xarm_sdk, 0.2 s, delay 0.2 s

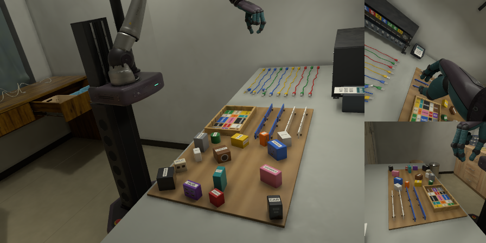R 524 409 1128, 0 0 -100, 100 0 0, 17, tips 15 31 124, 24 62 126, 7 63 125, -10 40 67, -21 39 59. Base. Camera 1032 -814 1300, -59 70 -40, 80 58 -17
arm.set_servo_cartesian([524.0, 409.1, 1127.8, 180.0, 0.3, 90.0])
arm.set_gripper_position(153)
arm.move_thumb(15.0, 30.5, 124.4)
arm.move_index(23.7, 62.4, 125.8)
arm.move_middle(6.8, 63.1, 125.2)
arm.move_ring(-9.9, 39.9, 66.5)
arm.move_little(-21.0, 39.1, 59.5)
base.move(0.0, 0.0, 0.0)

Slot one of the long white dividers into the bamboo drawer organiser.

arm.set_servo_cartesian([525.5, 404.4, 1129.6, 180.0, 0.1, 90.0])
arm.set_gripper_position(149)
arm.move_thumb(15.2, 30.6, 124.4)
arm.move_index(23.7, 62.9, 125.6)
arm.move_middle(7.0, 62.8, 125.3)
arm.move_ring(-9.8, 40.1, 66.0)
arm.move_little(-21.5, 39.1, 59.4)
base.move(37.0, -78.8, 3.9)
